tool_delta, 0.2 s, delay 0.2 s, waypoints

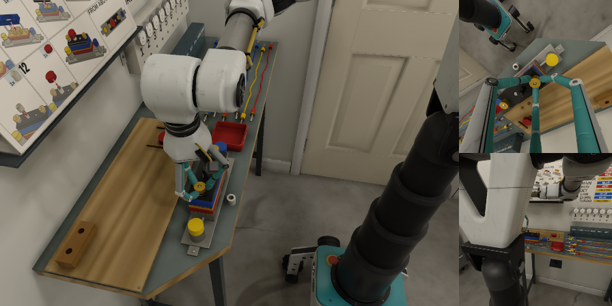R -80 550 431, 3 99 13, -99 4 -10, 19, tips 0 -17 199, 13 8 198, -13 8 199. Base. Camera 663, -2 72 69, 100 3 0

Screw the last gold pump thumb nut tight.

R500499501500500614486t500513496i485491495m516486492 B500500500
